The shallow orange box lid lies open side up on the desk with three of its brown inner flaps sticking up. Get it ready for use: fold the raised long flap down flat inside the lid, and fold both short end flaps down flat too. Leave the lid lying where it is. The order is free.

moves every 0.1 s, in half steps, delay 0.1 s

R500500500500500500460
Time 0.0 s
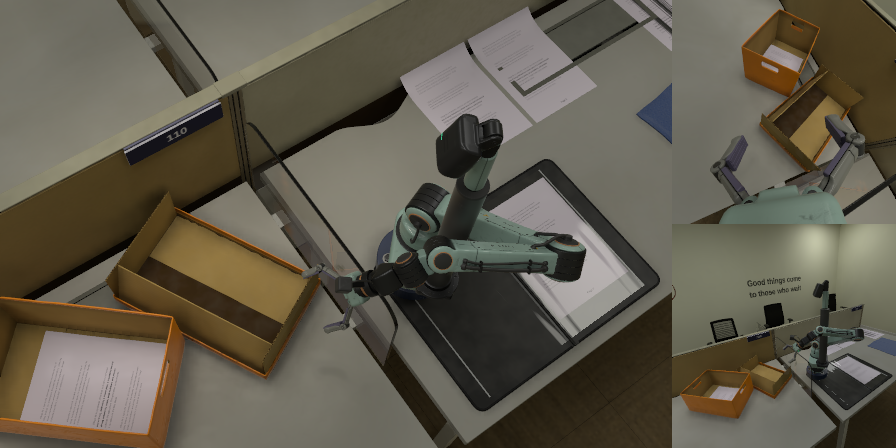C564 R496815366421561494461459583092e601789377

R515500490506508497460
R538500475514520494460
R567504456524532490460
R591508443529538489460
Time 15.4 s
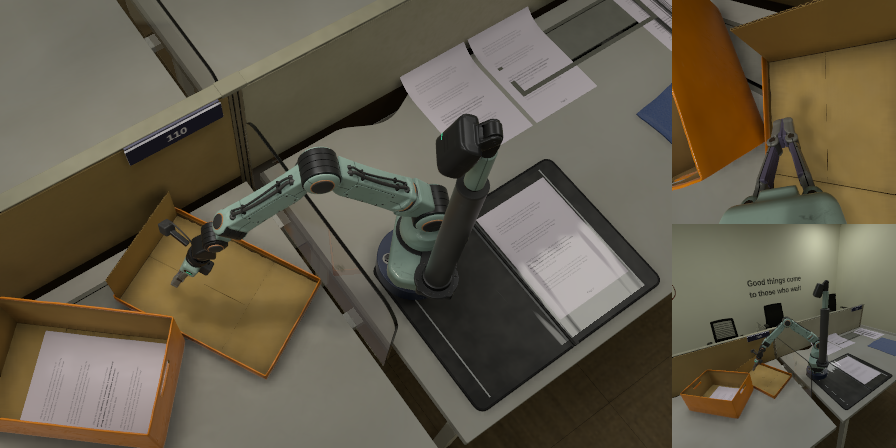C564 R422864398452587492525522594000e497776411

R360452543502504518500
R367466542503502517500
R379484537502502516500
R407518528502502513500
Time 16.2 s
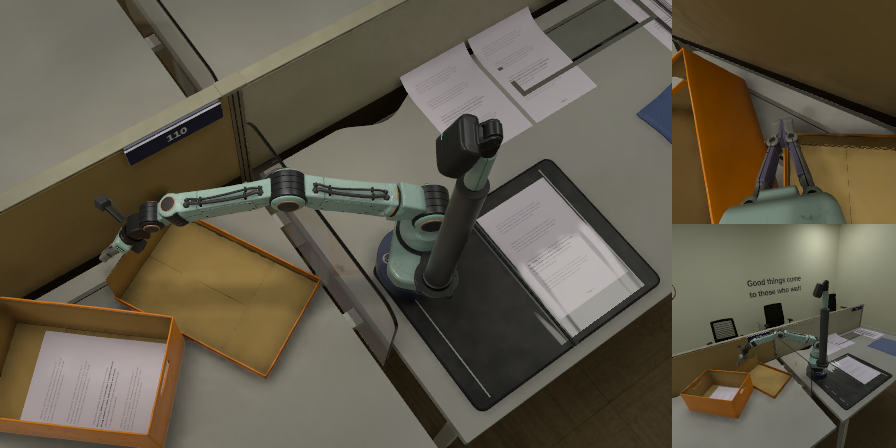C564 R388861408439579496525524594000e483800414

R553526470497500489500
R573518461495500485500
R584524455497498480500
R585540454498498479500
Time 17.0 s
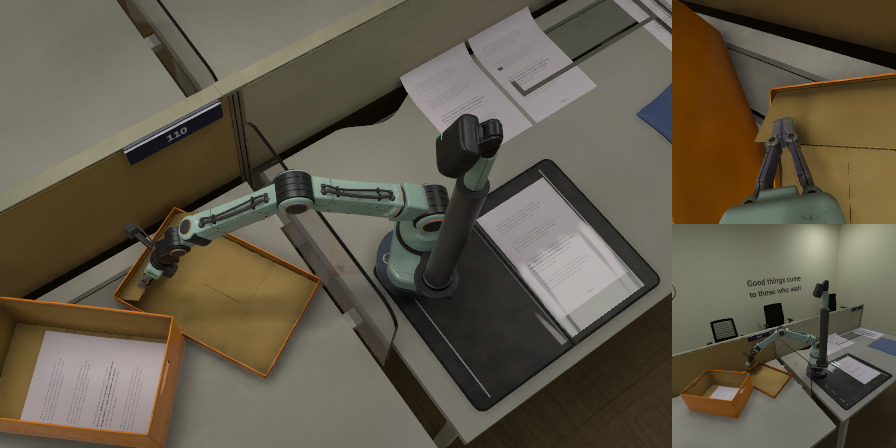C564 R406874398452587493527522594000e486792409

R529578484500500486500
R515566493
R506554497
R503534500
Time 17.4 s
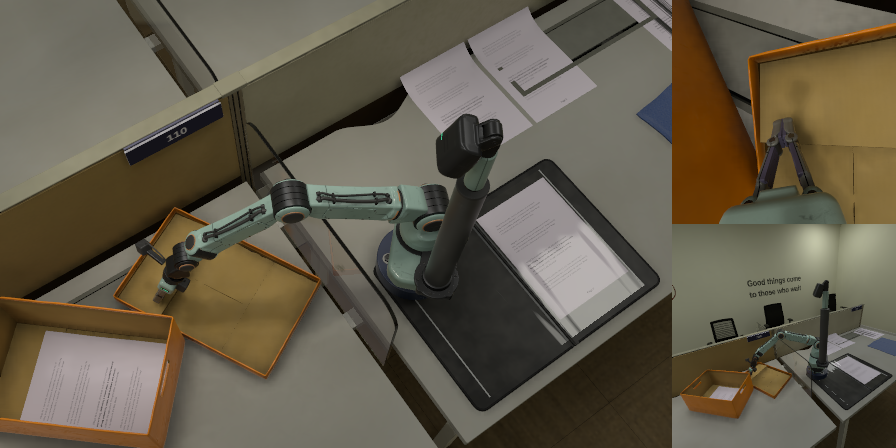C564 R412886395459591493529520594000e484798407

hold
hold
hold
R503488500
R507462501500500497540
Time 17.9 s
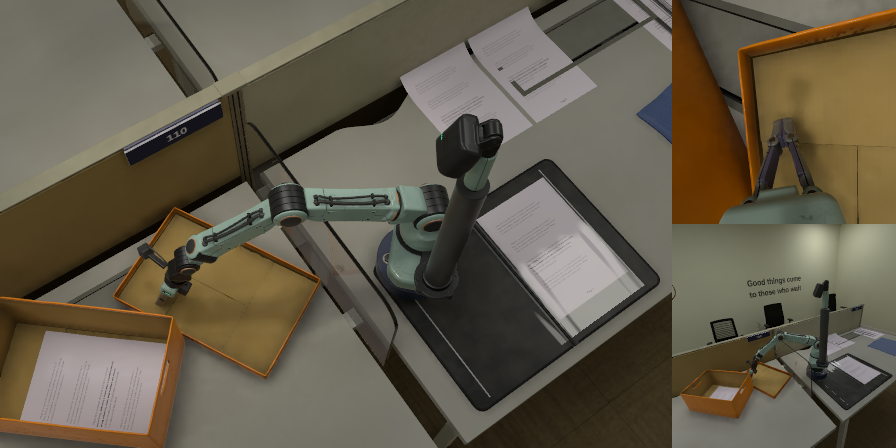C564 R412889395459591493529520594000e483800407

R521424504501500496540
R536392506501500496540
R555376511501500496540
R571374512500500497540
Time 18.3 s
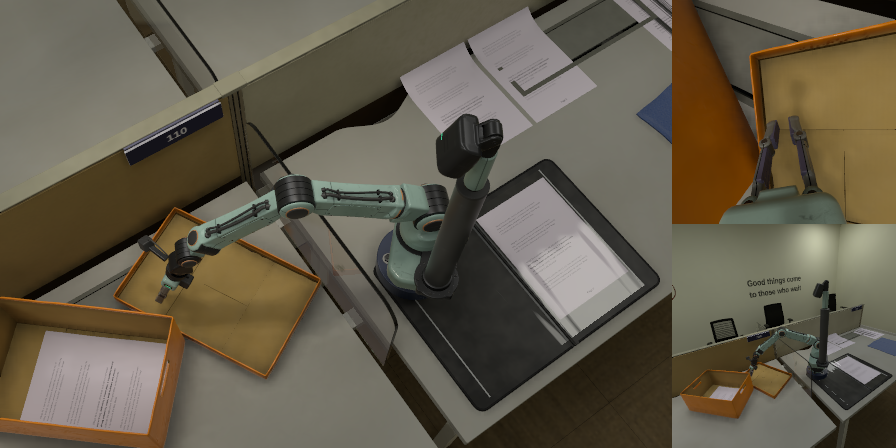C564 R415878395461592493529519594023e487792407

R581376516500500497540
R584382516501500496540
R574398515
R560420510
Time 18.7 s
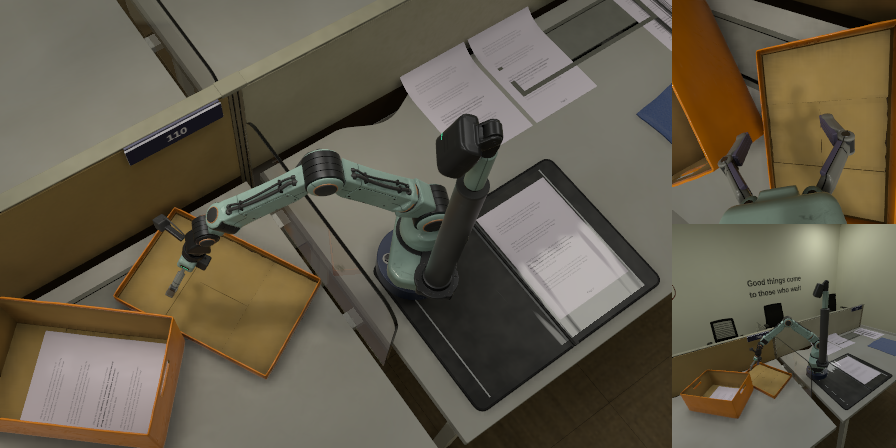C564 R428859398462592493529519594090e499774409

R538450506
hold
hold
hold
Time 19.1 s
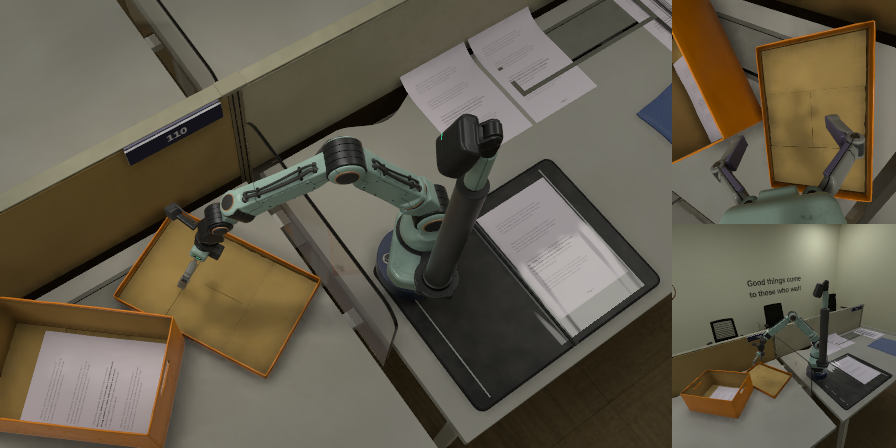C564 R434851399463593494529518594092e507766410

hold
hold
hold
hold
